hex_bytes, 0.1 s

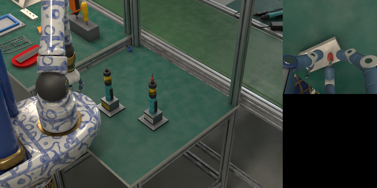R -343 1298 1493, 0 100 0, 91 0 -42, 27, tips 0 -22 147, 19 11 147, -19 10 146. Base. Camera 2097, -2 66 75, 100 3 0

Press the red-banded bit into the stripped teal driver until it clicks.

7FC7FB816800800800CFC800800800800800800800800800800800800
